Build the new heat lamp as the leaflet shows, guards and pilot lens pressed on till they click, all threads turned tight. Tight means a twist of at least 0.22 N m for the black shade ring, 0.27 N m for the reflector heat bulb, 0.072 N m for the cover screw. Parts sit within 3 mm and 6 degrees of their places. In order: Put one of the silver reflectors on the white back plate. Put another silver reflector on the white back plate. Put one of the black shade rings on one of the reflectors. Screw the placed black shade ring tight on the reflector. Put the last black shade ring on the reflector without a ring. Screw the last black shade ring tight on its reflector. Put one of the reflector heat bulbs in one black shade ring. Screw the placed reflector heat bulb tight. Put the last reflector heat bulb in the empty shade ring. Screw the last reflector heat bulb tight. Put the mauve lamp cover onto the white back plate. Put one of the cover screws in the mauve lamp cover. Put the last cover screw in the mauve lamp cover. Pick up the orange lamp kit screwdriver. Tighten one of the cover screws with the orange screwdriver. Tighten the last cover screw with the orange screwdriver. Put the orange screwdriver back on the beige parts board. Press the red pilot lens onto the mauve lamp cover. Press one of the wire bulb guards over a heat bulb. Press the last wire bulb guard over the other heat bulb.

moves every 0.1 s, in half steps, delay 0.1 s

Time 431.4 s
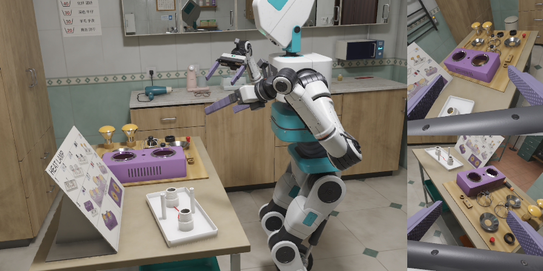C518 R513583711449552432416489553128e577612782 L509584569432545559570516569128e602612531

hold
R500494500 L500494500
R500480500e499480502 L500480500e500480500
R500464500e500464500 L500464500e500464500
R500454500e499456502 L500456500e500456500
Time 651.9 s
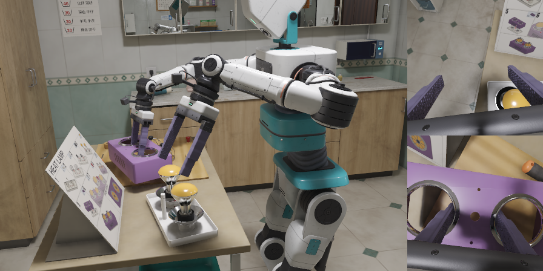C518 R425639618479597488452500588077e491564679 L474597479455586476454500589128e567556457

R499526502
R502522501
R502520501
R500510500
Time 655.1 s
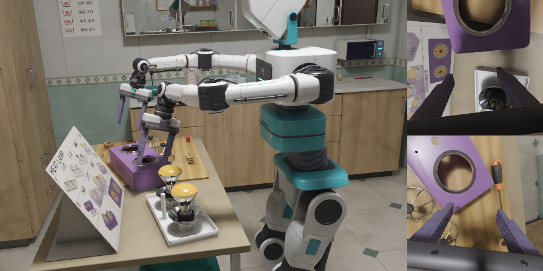C518 R411620658472596492405473517085e498556695 L446633572473594478584534542085e503562523

R473512524511466507500
R474514520511466507500
R475520514511466507500
R478526506511466507500
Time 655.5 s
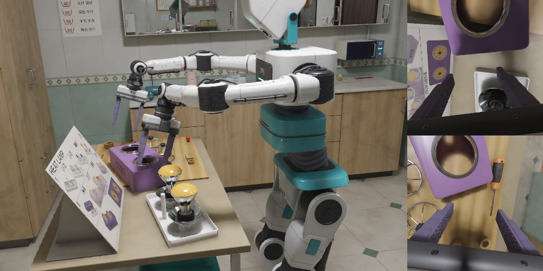C518 R405623663469595491406469490085e497557693 L446633573473594478584534542085e503562523

R480530499511466507500
R483534493511466505500
R485534486509470505500
R490532485507474506500
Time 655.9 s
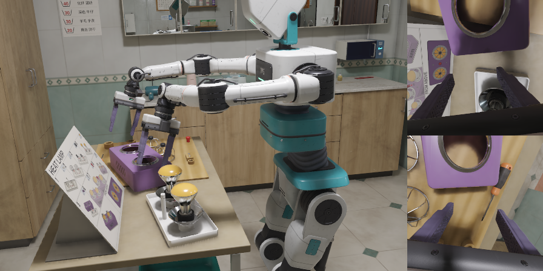C518 R400631662468594490414467461085e495562688 L446633573473594478584534542085e503562523

R494520490505484505500
R499506498
hold
hold
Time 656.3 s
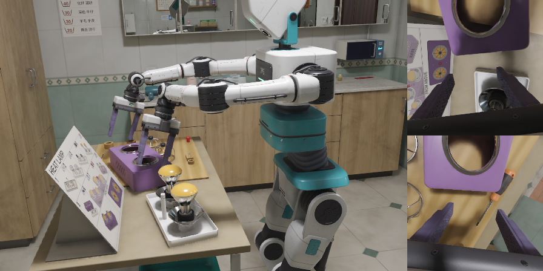C518 R400633661466594490418466454085e494563688 L446633573473594478584534542085e503562523

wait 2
R501516496501498498500 L500516508
R504532493 L500532515
R505540491 L498540514
R504538493 L499540512
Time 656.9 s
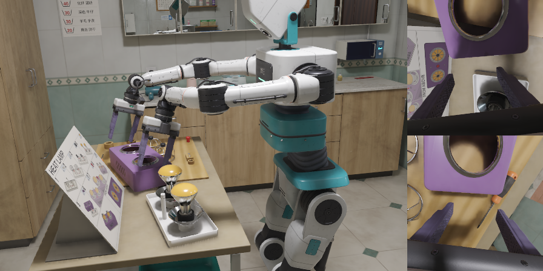C518 R400637660467594490418466453085e494565687 L446636574473594478584534542085e502564525

R503538495 L497538510501500502500
R501536496 L498538506
R503536497 L499536504
R503530497 L497530503
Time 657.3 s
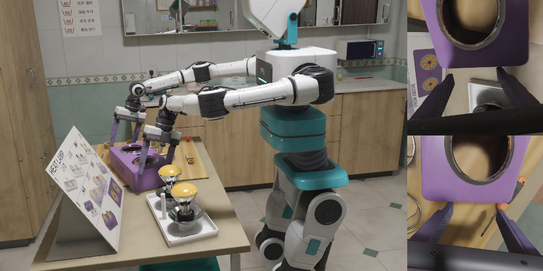C518 R401645659467594490418466453085e494569686 L446645576472594478584535542085e503569528

R502518499 L497518503
hold
hold
hold
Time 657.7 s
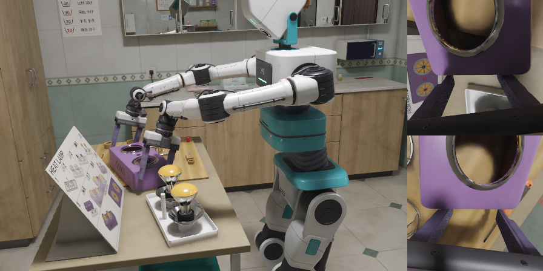C518 R401649658467594490418466453085e494571685 L445649577472594478584535542085e503571529

hold
R501500498
R502500494 L499500504
R505500491 L495500509
R505500489 L494500513
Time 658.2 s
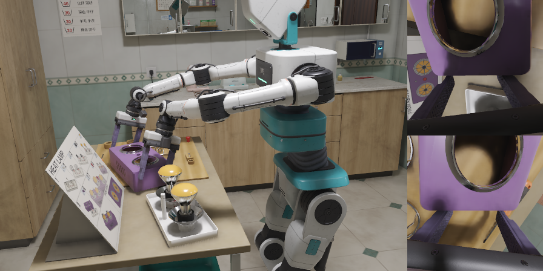C518 R402649657467594490418466453085e494571685 L445649578472594478584535542085e503571530

R507500489 L493500512
R509500482 L492500514
R509500475 L491500518502498501500
R508500471 L492500523
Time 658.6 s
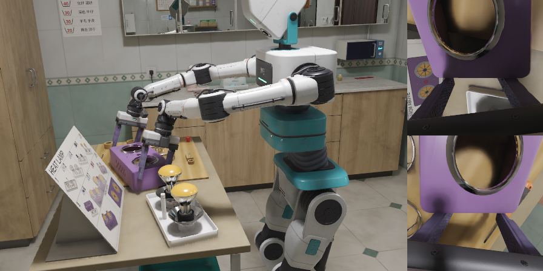C518 R402649658467594491418466453085e495570686 L444650578473594478585534541085e503571532

R509500467 L492500523
L491500525
hold
hold
hold
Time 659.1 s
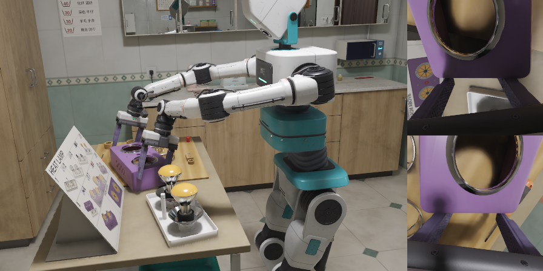C518 R402649658466594491418466454085e495570687 L444650578473594478585534541085e503571532

hold
R510484463 L494482521
R510466463 L494464521
R509452459 L491448516
R506448454 L491440512
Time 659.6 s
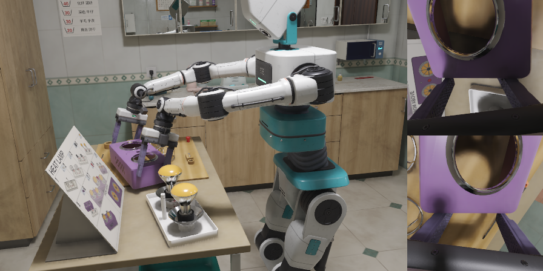C518 R402643658466594491418466454085e495567688 L444644578473594478585534541085e502568531

R504440445 L489432503
R502434438 L486426496
R503432435 L484422491502498501500
R507434436496500499500 L486424490
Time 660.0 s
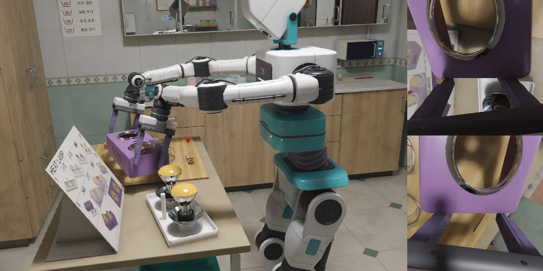C518 R401629652467594491418467454085e493561685 L442630572473594478585534540085e502561525

R509434434 L489428489503498503500
R508432430 L493430486
R511432426498498499500 L493428481502498501500
R515432427498500499500 L493428481
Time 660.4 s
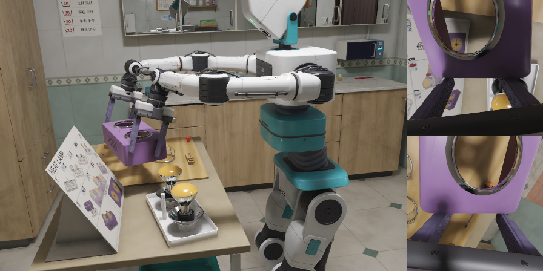C518 R401615645467594492417467455085e492555682 L441616564473594478585534539085e504554518

R516436426 L497430481
R517438422 L502436478503498503500
R524442419496500499500 L503440474
R526444418 L504440470502500501500
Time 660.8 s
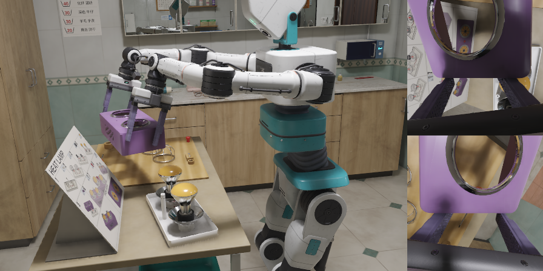C518 R402604636466594492417466456085e491550678 L442605556472594479585534539085e506549512

R529446415498500499500 L509444467
R534452414498500499500 L513450466
R540458411498502499500 L516456463501500502500
R543464408 L521462460
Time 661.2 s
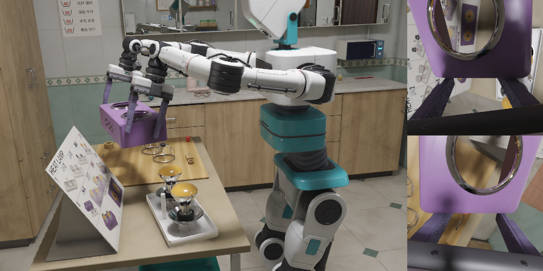C518 R408593623467594492416467457085e490544671 L446594542472594479586534538085e512544499

R544470406 L524470459502500501500
R550480408496502499500 L525476459
R553486409 L527482460500502500500
R557488410498502501500e498482470 L531488461
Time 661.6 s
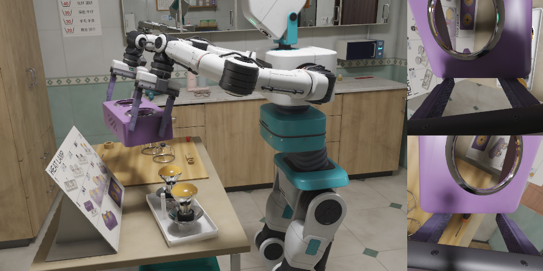C518 R416589610467594493415467458086e490541667 L453589528472594480587534536085e520543487

R559496410498502499500e500480469 L534498459502502501500
R561506411496502499500e498488468 L533506461502502501500
R561514413496502499500 L537510464
R560516415496502499500 L536512466500502500500
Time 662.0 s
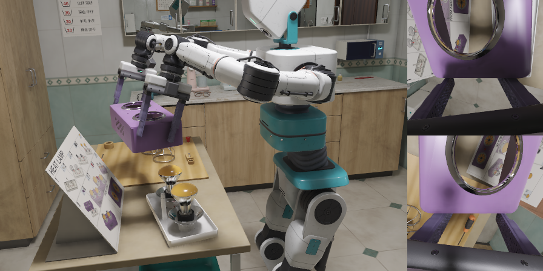C518 R424590598466594494415467460086e490539664 L460591516471594480587534535085e528545478

R565516418498504499500 L535516468
R564520418 L535522468502502501500
R565526420496504499500 L534526472502502501500
R564532424 L533530471502504501500
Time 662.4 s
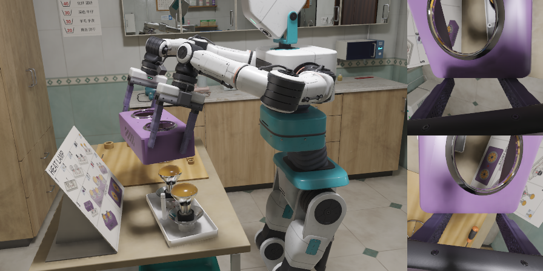C518 R436596586466594495414467461086e489539658 L471597503471594481588534533085e544550466

R563532426496504501500 L533532476
R565534428496504501500 L531532475500504500500
R563534428496504499500 L531534477500504500500
R559536433496504499500 L528536481502504501500
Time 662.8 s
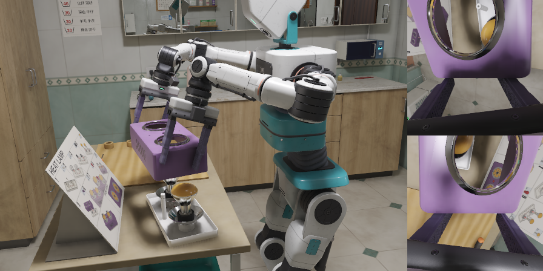C518 R447604576466594495413467463086e488542652 L479605492470594481589534531085e558554460

R552532439496504499500 L522530489502504501500
R543522449496504499500 L515522500
R529510460 L505510512
L495500519502502501500
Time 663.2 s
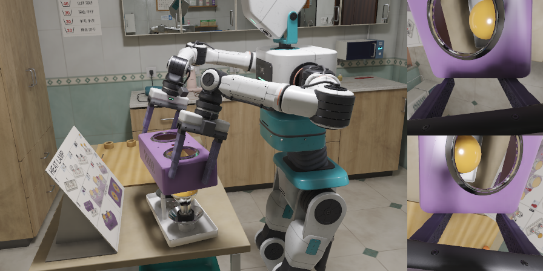C518 R453610570466594496413467464086e488544647 L484611486470594482589534530085e566557457

L491496525
hold
R516498473 L493498525
R521512477496504501500 L493512527502502501500
R520528479 L491528527502504501500
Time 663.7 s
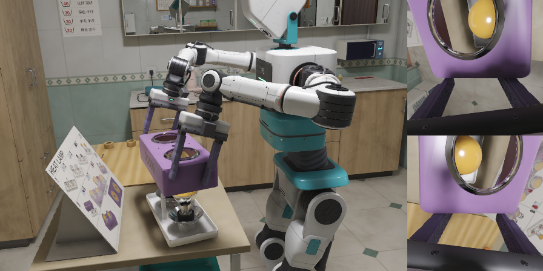C518 R453611571466594496412467465086e488544648 L483611486470594482589534529085e566557457

R517540476 L493540527
R516546473498502499500 L493548525
R516548473 L493552525
R516550473 L493550525
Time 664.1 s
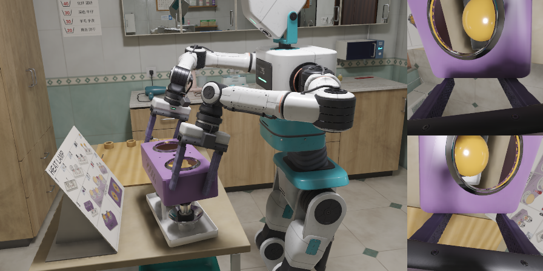C518 R454619571466594497412467466086e487548647 L483620487470594482590534528085e567559457

R514546473 L493546527
R514540473 L493540527
R514534473 L493534525
R516530473 L493532527
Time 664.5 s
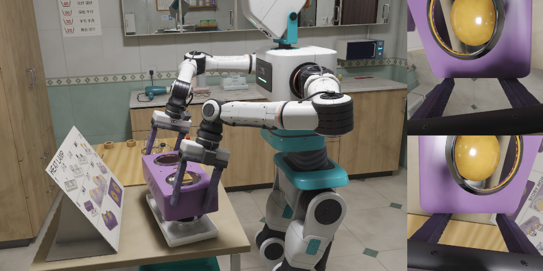C518 R454630571466594497412467466086e487554647 L483631486470594482590534528085e566561458

R516530473 L493530527e478504504
R514530473 L493528525e480504505
R516528473496502501500 L491526527e481502503
R516524473 L491526527e478504504
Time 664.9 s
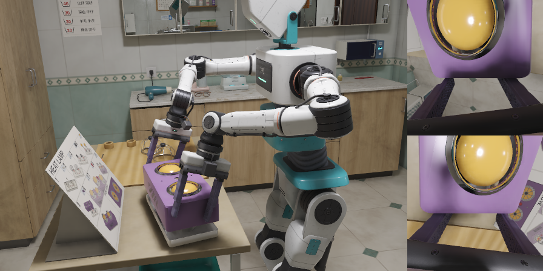C518 R454638571466594497412467466086e487558646 L483639486470594482590534528085e565562458

R514512473 L493514527e482506504
R514502473
hold
hold
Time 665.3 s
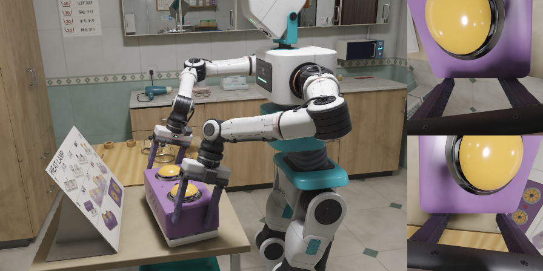C518 R454642571466594497412467466086e487560645 L483643486470594482590534528085e565563458

R503500468496496499500 L497498528502496501500
R497502466496492501500 L503502528502490501500
R503500468496494501500
L493496525
